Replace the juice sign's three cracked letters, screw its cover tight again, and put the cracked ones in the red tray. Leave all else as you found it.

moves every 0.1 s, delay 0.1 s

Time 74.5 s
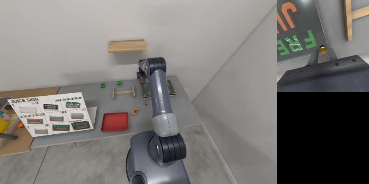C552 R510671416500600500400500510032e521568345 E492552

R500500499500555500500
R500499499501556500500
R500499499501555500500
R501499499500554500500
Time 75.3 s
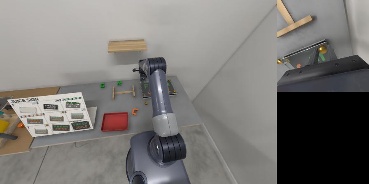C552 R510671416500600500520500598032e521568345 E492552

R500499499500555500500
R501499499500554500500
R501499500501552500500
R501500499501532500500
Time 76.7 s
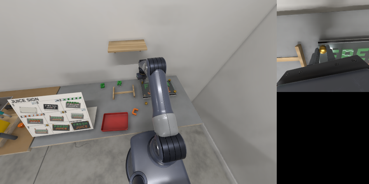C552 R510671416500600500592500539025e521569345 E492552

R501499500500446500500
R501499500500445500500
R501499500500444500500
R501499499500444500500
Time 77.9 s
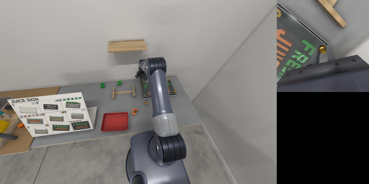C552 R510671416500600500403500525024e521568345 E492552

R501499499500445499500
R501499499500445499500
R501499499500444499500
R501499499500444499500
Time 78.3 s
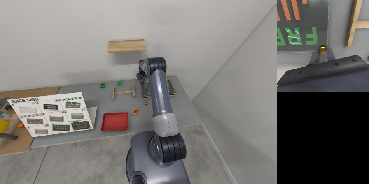C552 R510671416499600500417499444024e521568345 E492552

R501499499500445499500
R501499499500445499500
R501499499500445500500
R501499499500445500500
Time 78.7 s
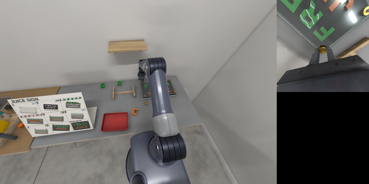C552 R510671416500600500486500401024e521568345 E492552

R501499499500445500500
R501499499500445500500
R501499499500444500500
R501499500500444500500
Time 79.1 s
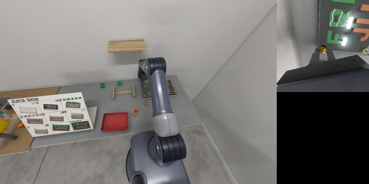C552 R510671416500600500564500423024e521568345 E492552

R501499500500445500500
R501499500500450500515
R501499500500468500507
R501500499500489500500
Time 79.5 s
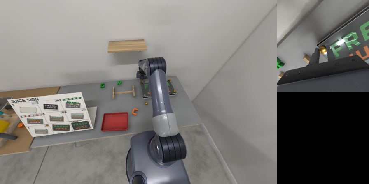C552 R510670417500600500599500489034e521569345 E492552

hold
R501499499501504500500
R500499499501524500500
R500499499500544500500
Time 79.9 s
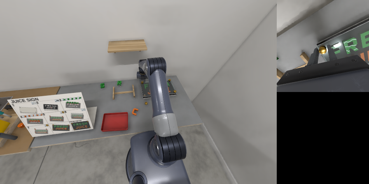C552 R510671416500600500599500486031e521568345 E492552

R500499499500553500500
R501499499500555500500
R501499499500554500500
R501499500500555500500
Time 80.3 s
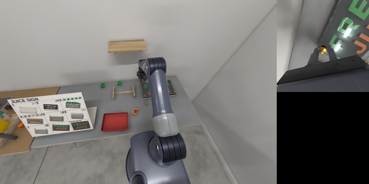C552 R510671416500600500560500420031e521568345 E492552

R500499499500555500500
R500499499501555500500
R500499499501555500500
R501499499500555501500
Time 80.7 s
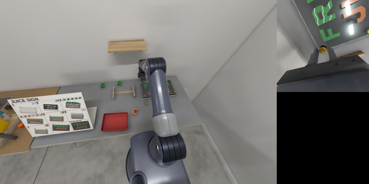C552 R510671416500600500480500402031e521568345 E492552

R501499499500555501500
R501499499500556500500
R500499499500555500500
R500499499500555500500
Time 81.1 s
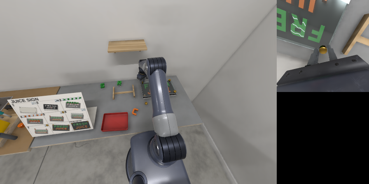C552 R510670416500600500414500449031e521568345 E492552

R501500499500556500500
R501500500501555500500
R501499500501555500500
R500499499500555501500
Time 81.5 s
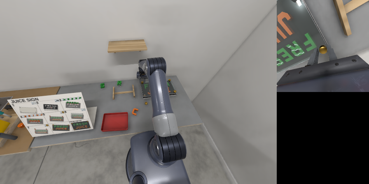C552 R510671416500600500405500530031e521568345 E492552

R500499499500555501500
R501499499500555500500
R501499499500555500500
R500499499501555500500
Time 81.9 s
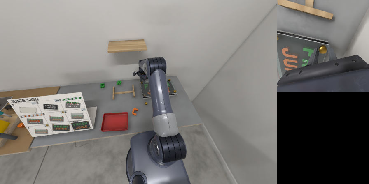C552 R510671416500600500458500591031e521568345 E492552

R500499499501555500500
R500499499500555500500
R501499499500555500500
R501499499500555500500
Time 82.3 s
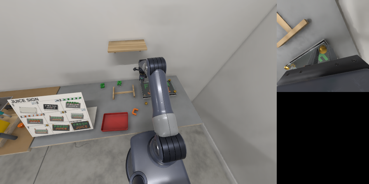C552 R510671416500600500540500592031e521568345 E492552

R501499499501555500500
R501500500501552500500
R500499499500532501500
R500499499500511500500
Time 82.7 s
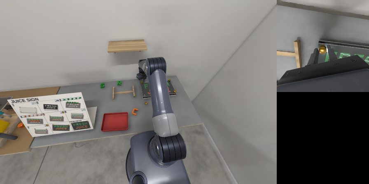C552 R510671416500600500592500538031e521568345 E492552

hold
R500499499500500500486
hold
hold
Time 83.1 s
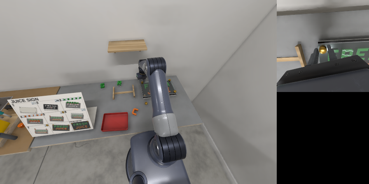C552 R510670416500600500594500534026e521568345 E492552

hold
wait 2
R501499499500476500490
R501499499500453500500
R501499499500446500500
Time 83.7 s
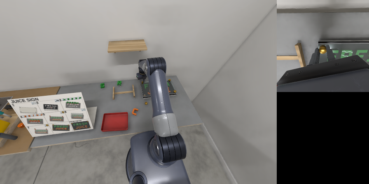C552 R510670416500600500583500556024e521568345 E492552

R501499499500445500500
R501499499500445500500
R501499499500445500500
R501499499500444500500
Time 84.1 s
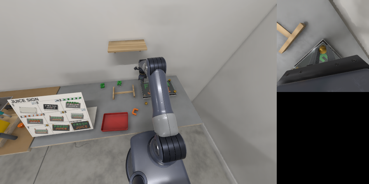C552 R510670416500600500514500599024e521568345 E492552

R501499499500445500500
R501499499500445500500
R501499499500444500500
R501499499500444499500
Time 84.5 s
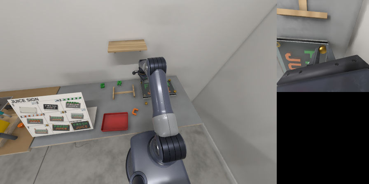C552 R510670416500600500436500577024e521568345 E492552

R501499499500445499500
R501499499500446499500
R501499499500446499500
R501499499500445499500
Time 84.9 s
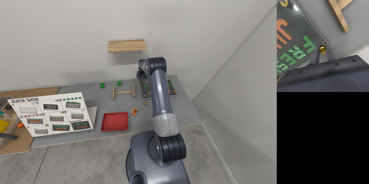C552 R510670416499600500400499503024e521568344 E492552

R501499499500445499500
R501499499500445499500
R501499499500445499500
R501499499500444499500
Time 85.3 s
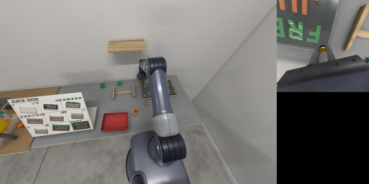C552 R510670416499600500430499428024e521568345 E492552

R501499499500445499500
R501499499500445499500
R501499499501445500500
R501499499500445500500
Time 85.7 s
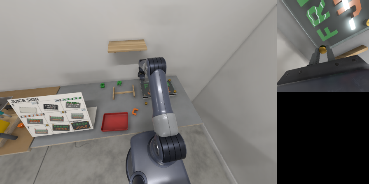C552 R510670416500600500507500400024e521568345 E492552

R501499499500445500500
R501499499500444500500
R501499499500445500500
R501499499500446500500
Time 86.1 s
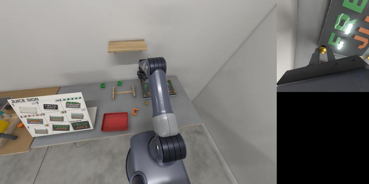C552 R510670416500600500579500439024e521568345 E492552

R501499499500449500514
R501499499500468500508
R501499500500489500500
hold
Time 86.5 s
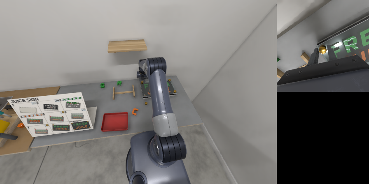C552 R510670416500600500600500493032e521568345 E492552

R500500499500504500500
R500500498500523500500
R501499499501544500500
R501499499501553500500
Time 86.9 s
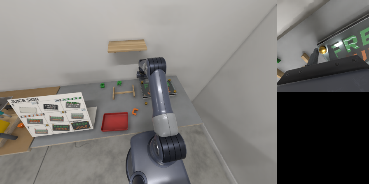C552 R510670416500600500595500470032e521568345 E492552

R501499499500555500500
R500499500500556500500
R500499500500556500500
R500499499500555501500
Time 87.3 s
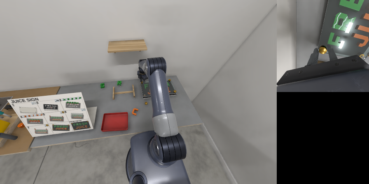C552 R510670416500600500542500409032e521568345 E492552

R501499499501555500500
R501499499500555500500
R500499499500555500500
R501500499500555500500
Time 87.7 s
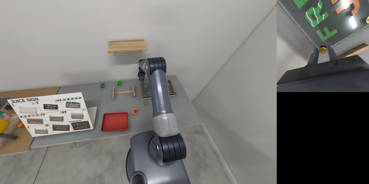C552 R510670416500600500461500408032e521568345 E492552

R500500499500556500500
R501499499501555500500
R501499499501555500500
R500499499500555501500
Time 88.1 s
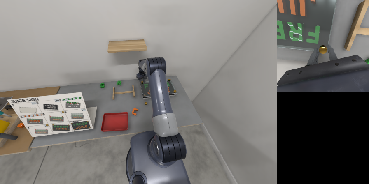C552 R510670416501600500405501468032e521568345 E492552

R500499499500555501500
R501499499500555500500
R501499499500555500500
R500499500501555500500
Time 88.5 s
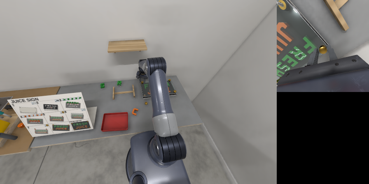C552 R510670416500600500413500549032e521568345 E492552

R500499499501555500500
R501499499500555500500
R501499499500555501500
R501500499501555501500
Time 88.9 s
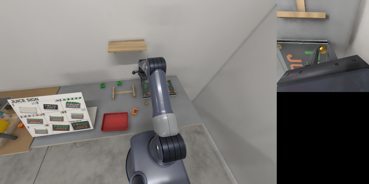C552 R510670416500600500478500598032e521568345 E492552

R500499499500555500500
R500499500500555500500
R500499500500555500500
R501499499500555500500
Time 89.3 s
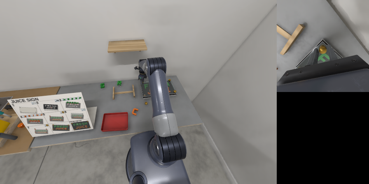C552 R510670416500600500558500582032e521568345 E492552

R501499499501551500500
R501500499501532500500
R500499499500512500500
hold
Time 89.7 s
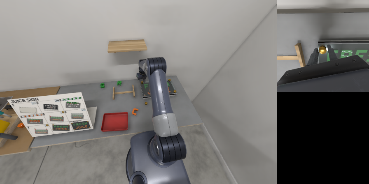C552 R510670416500600500594500535032e521568345 E492552

R500499499500499500486
hold
hold
hold
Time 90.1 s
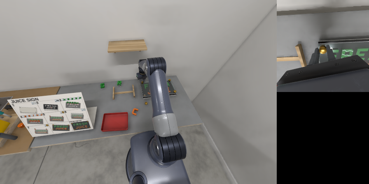C552 R510670416500600500594500535025e521568345 E492552

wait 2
R501499499500477500490
R501499499500454500500
R501499499500445500500
R501499499500445500500
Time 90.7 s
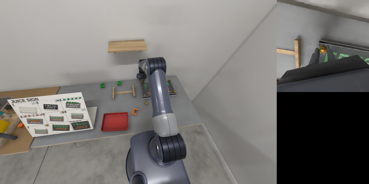C552 R510670416500600500569500572025e521568345 E492552

R501499499500445500500
R501499499500446500500
R501499499500445500500
R501499499500445500500
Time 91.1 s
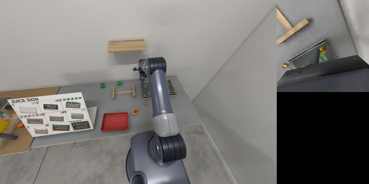C552 R510670416500600500493500600025e521568345 E492552

R501499499500445500500
R501499499500444499500
R501499499500445499500
R501499499500446500500
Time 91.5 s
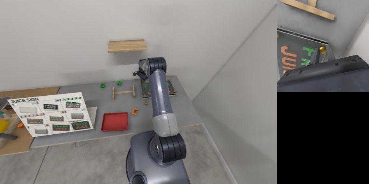C552 R510670416500600500421500561025e521568344 E492552

R501499499500445500500
R501499499500445499500
R501499499500446499500
R501499499500446499500
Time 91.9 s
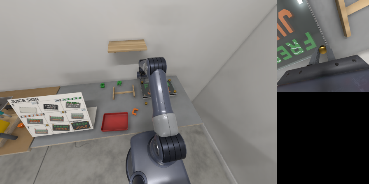C552 R510670416500600500402500483025e521568344 E492552

R501499500500445499500
R501499500500445499500
R501499499500444499500
R501499499500445500500
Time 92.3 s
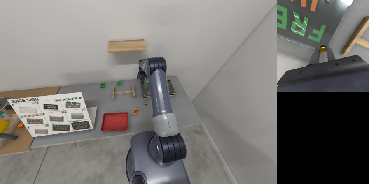C552 R510670416500600500447500415025e521568345 E492552

R501499499500445500500
R501499499501444500500
R501499499500445500500
R501499499500446499500
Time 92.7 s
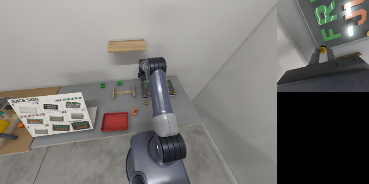C552 R510670416500600500528500404025e521568345 E492552

R501499499501445500500
R501499499500444500500
R501499499500445500500
R501499499500449500515
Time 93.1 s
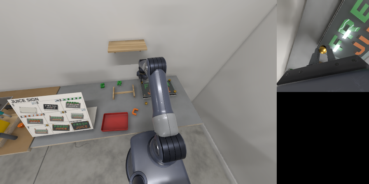C552 R510670416500600500590500456025e521568344 E492552

R501499499500468500507
R501499499500489500500
hold
R500499500500504500500
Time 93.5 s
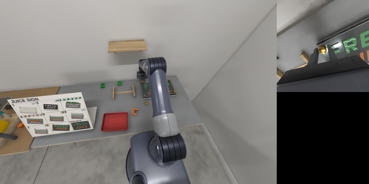C552 R510670416500600500600500494032e521568345 E492552

R500499499500523500500
R501500499500544500500
R501500499501553500500
R501499499501556500500
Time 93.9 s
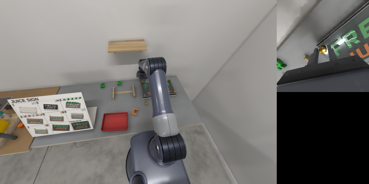C552 R510670416500600500587500451032e521568345 E492552

R500498499500556500500
R500499499500555500500
R500500499500555500500
R501499499500555501500
